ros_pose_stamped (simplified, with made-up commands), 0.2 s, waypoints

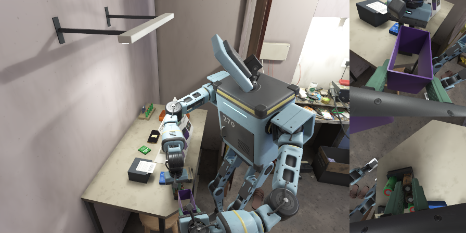R 494 39 66, -1 2 -100, 95 -32 -1, 17. L 530 207 143, -27 -82 -50, -95 32 -1, 59. Base. Camera 833 641 973, -40 -73 -55, -87 49 -1
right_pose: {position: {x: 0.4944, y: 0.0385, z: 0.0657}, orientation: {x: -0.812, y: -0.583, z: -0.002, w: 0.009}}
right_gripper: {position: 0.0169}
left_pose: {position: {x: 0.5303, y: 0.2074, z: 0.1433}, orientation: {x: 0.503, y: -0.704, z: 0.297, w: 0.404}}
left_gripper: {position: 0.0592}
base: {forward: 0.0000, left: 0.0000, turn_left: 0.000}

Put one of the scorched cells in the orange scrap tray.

right_pose: {position: {x: 0.4944, y: 0.0385, z: 0.0707}, orientation: {x: -0.813, y: -0.583, z: -0.003, w: 0.009}}
right_gripper: {position: 0.0090}
left_pose: {position: {x: 0.5303, y: 0.2074, z: 0.1434}, orientation: {x: 0.503, y: -0.704, z: 0.298, w: 0.404}}
left_gripper: {position: 0.0500}
